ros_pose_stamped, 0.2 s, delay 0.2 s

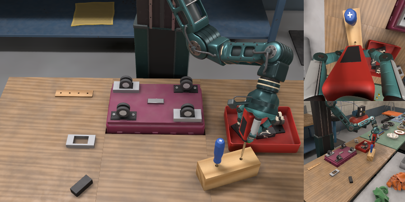R 442 340 208, 6 -7 -100, -98 19 -7, 31, tips 0 -30 151, 25 14 150, -11 6 147. Base. Camera 1216 163 1096, -69 -11 -72, -15 99 -1
pose: {position: {x: 0.4417, y: 0.3398, z: 0.2078}, orientation: {x: -0.634, y: 0.772, z: -0.046, w: 0.001}}
gripper: {position: 0.0312}
thumb: {thumb_x: 0.0000, thumb_y: -0.0305, thumb_z: 0.1505}
index: {index_x: 0.0249, index_y: 0.0144, index_z: 0.1498}
middle: {middle_x: -0.0108, middle_y: 0.0062, middle_z: 0.1468}
base: {forward: 0.0000, left: 0.0000, turn_left: 0.000}

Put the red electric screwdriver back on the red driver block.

pose: {position: {x: 0.4413, y: 0.3409, z: 0.1722}, orientation: {x: -0.634, y: 0.772, z: -0.047, w: 0.001}}
gripper: {position: 0.0319}
thumb: {thumb_x: 0.0000, thumb_y: 0.0165, thumb_z: 0.1195}
index: {index_x: -0.0221, index_y: -0.0176, index_z: 0.1048}
middle: {middle_x: 0.0242, middle_y: -0.0168, middle_z: 0.1098}
